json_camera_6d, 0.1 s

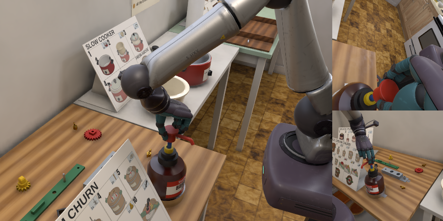R 13 63 909, -3 82 57, 78 -34 53, 21, tips 15 28 124, 24 64 126, 5 63 125, -10 43 56, -22 41 51. Base. Camera 795, 7 -82 -56
{"arm": {"position": [0.013, 0.063, 0.909], "rotation": [-0.627, -0.456, 0.631, 0.778, -0.338, 0.530], "gripper": 0.021, "thumb": [0.015, 0.028, 0.124], "index": [0.024, 0.064, 0.126], "middle": [0.005, 0.063, 0.125], "ring": [-0.010, 0.043, 0.056], "little": [-0.022, 0.041, 0.051]}, "base": [0.000, 0.000, 0.000]}

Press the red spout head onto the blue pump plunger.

{"arm": {"position": [0.012, 0.069, 0.914], "rotation": [-0.627, -0.456, 0.631, 0.778, -0.336, 0.530], "gripper": 0.006, "thumb": [0.020, 0.066, 0.106], "index": [0.020, 0.041, 0.116], "middle": [0.005, 0.045, 0.116], "ring": [-0.010, 0.044, 0.055], "little": [-0.021, 0.041, 0.051]}, "base": [0.000, 0.000, 0.000]}
